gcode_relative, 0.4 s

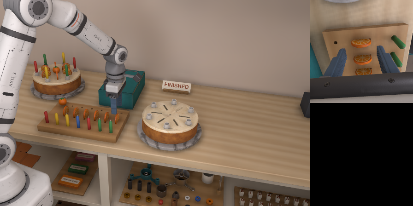R 520 -147 94, -1 0 -100, -98 -21 1, 55. Base. Camera -398 -674 752, 80 32 -52, 39 -92 4

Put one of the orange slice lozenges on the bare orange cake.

G91 G1 X0.3 Y0.9 Z-6.6 A0.3 B-0.1 C-0.5 S55.1
